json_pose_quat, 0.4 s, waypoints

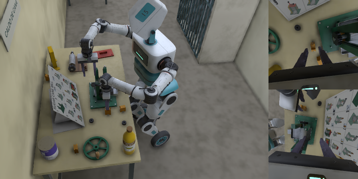R 524 -42 1048, 0 1 -100, 94 -35 0, 62. L 487 155 897, 0 0 -100, -45 -89 0, 48. Base. Camera 908 1172 2251, -36 -58 -73, -87 49 4
{"right": {"position": [0.524, -0.042, 1.048], "rotation": [0.002, -0.820, -0.572, -0.003], "gripper": 0.062}, "left": {"position": [0.487, 0.155, 0.897], "rotation": [0.000, 0.972, -0.233, -0.001], "gripper": 0.048}, "base": [0.000, 0.000, 0.000]}

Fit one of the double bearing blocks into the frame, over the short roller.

{"right": {"position": [0.524, -0.042, 1.047]}, "left": {"position": [0.487, 0.155, 0.848], "rotation": [0.001, 0.973, -0.233, -0.001]}}
